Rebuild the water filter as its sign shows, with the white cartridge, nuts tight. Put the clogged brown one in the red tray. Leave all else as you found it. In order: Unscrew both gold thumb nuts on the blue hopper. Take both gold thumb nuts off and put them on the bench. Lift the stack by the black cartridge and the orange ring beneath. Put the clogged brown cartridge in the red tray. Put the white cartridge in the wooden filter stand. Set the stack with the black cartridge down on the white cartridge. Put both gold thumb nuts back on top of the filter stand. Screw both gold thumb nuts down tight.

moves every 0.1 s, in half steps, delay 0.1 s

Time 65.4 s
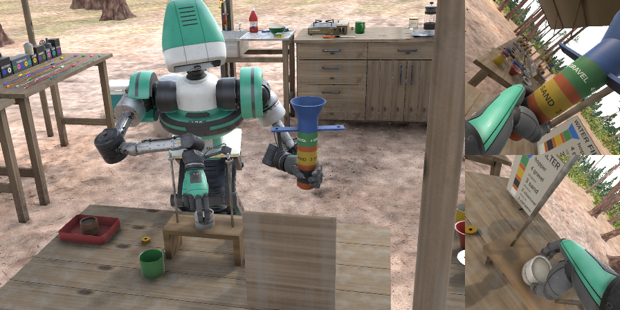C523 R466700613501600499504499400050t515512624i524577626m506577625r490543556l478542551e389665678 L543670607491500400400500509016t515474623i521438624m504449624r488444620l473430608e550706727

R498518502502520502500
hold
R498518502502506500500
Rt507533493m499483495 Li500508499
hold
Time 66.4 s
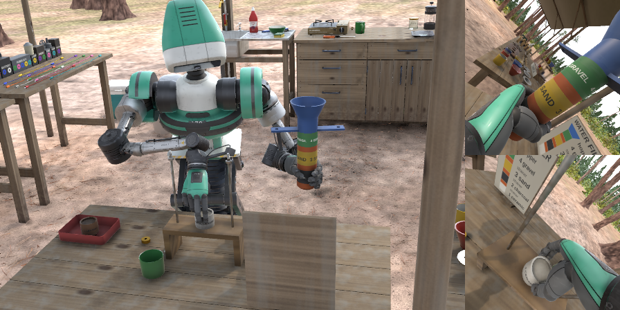C523 R466700613500600499493499400052t513510624i525578625m506578625r490543556l478542551e392665677 L543670607491500400400500509016t515474623i521438624m504448624r487444620l472430609e550706727

R498480502t500499500i499502500m500502500 Li500510497r501504499
R499462506t500498500i500503500m500503500e497478495 L495496503
R498448528t501494500i500508500m500508500r500498504l500499501 L484498509
R495444552t502491500i500511500m500511500l501498505 L467500514500502500500i500508498m501503498
R495458576t502494500i499509500r500498507l500499504 L439502520500504500500e481512504
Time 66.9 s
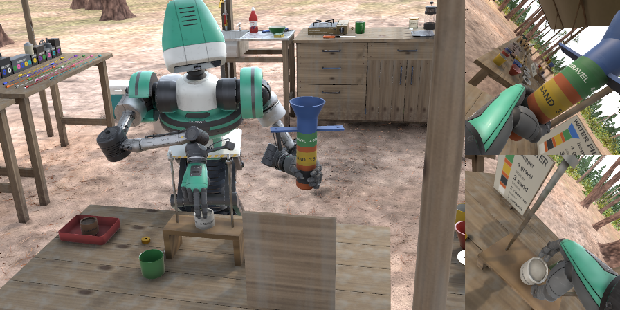C523 R466692617500600499492499400063t513506624i525584626m506584625r490542557l478541552e390661677 L541670608491500400400499509015t515474623i521439623m504448625r488444621l472430609e549707728

R491478592r500500504l500499503 L419504526502506500500e475514503
R477488593500496500500t501500500r500500504l500500502 L410506529502506498500e471516504
R460486586500492500500 L410508531500506498500e467516503
R437486567502482500500r500500502l500500502 L408506530500506500500m500501500l501502500e465516503
R419486545504472503500r500500502 L408506528502508500500e463514501
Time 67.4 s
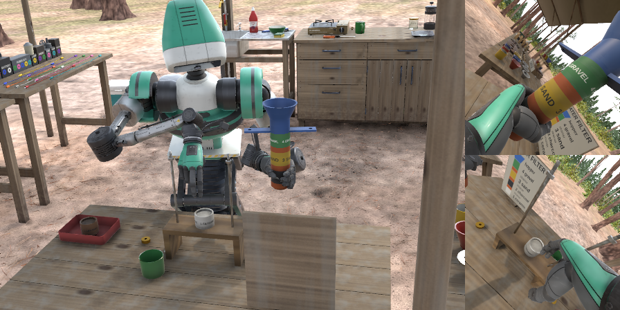C523 R460686639501600498497498400075t515502624i524591626m506591625r490541564l478540557e376663681 L519672615486500401401500514015t515474623i521439623m504449624r488444621l473430609e540711729

R407486526502468502500l500500502 L409504526500510498500e465512501
R403486517502468500500r500499501 L411506525500510498500e467510501
R401486514502470500500r500499501l501500501 L413506525500510500500e467510499
R401486514502470500500 L414504523498512500500
R403488515502468500500l501499501 L414504523498512498500
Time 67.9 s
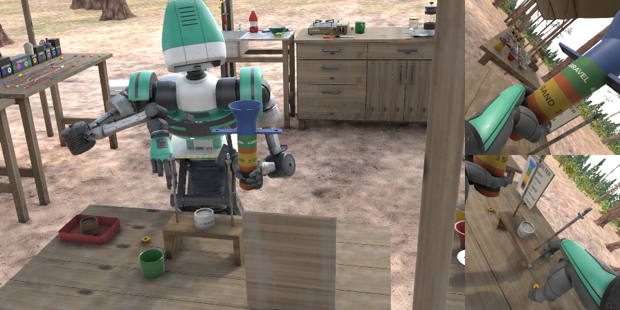C523 R434683645500600500525500403075t515502624i524591626m506591625r490540566l478540559e349660701 L494674622478499403403500522015t515474623i521439623m504448624r488444621l473430609e531713729

R408486512500470500500 L414504519500512498500
R427488509500478502500 L418506504500512500500e472502476
R452492506500486502500 L424506484500510500500e484494450
R477496501502492500500 L440506463e477492444
L456506448
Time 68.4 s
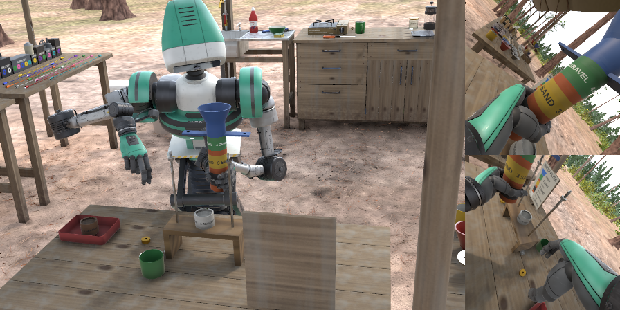C523 R415680648499600499545500411075t515502624i524591626m506591625r490540566l479539560e338655718 L472676623469498405405502531015t515474623i522439623m504448624r488444621l473430609e522713720

L463506439
L470504439i499507499m500502499r500505498l500501500
L478504449
L487506463
L495504476
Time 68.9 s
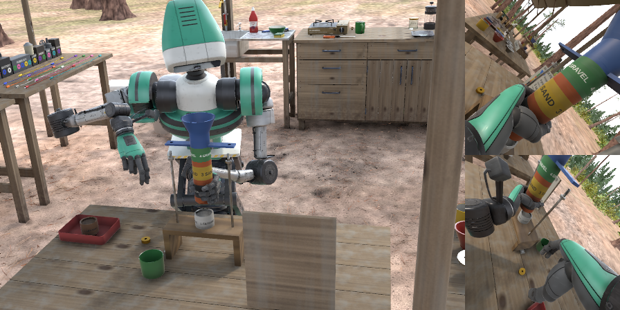C523 R415680648500600500546500411075t515502624i524591626m506591625r490540566l479539560e338655718 L463678608468498405405502532016t515474623i521438624m504449624r487445620l473430609e513711711

L498502487i500510498r501503499
L499500496
hold
hold
hold
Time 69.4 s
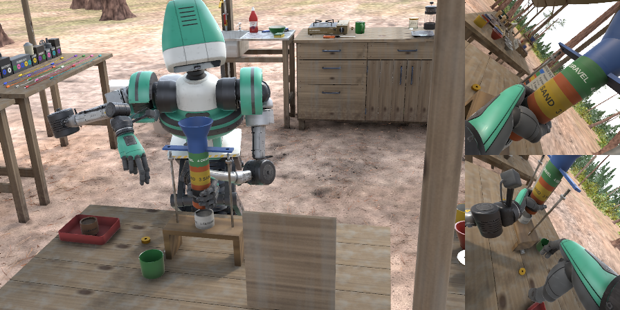C523 R415680648500600500545500411075t515502624i524591626m506591625r490540566l479539560e338655718 L462679605468498405405501532016t515474623i521437624m504449624r488444620l473430609e512710710

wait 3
L502498502502502498500
L503500505502504498500
L503504505
L502510502
L500512502i500511497m500501500e509500498
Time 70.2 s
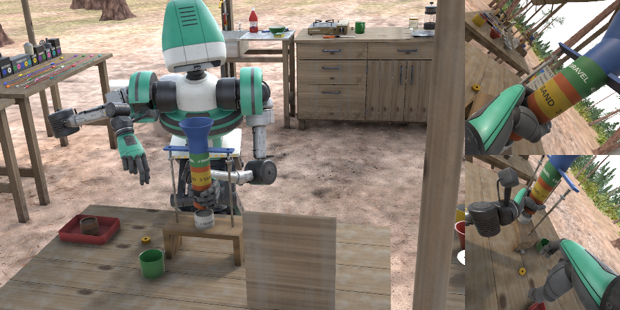C523 R415680648500600500545500411075t515502624i524591626m506591625r490540566l479539560e338655718 L462681606467499406406502533016t515474623i521437624m504449624r488444620l473430609e514711711

L498512502e509500498
L500512500e505500503
L500514500e503502505
L500514502
L500514502i499509498
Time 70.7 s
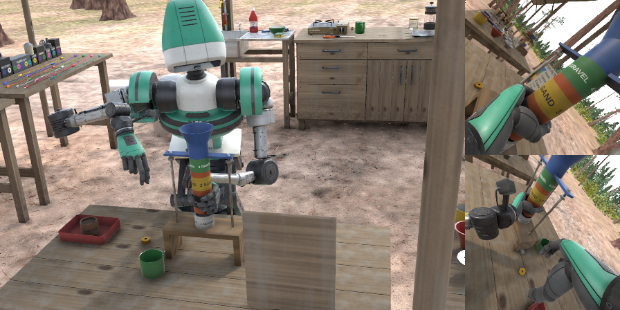C523 R415680648500600500545500411075t515502624i524591626m506591625r490540566l479539560e338655718 L462685606466499406406502534016t515474623i522438623m504448624r488444620l473430609e515711711

L500512502
L500510502
L500506502
L500506500
hold
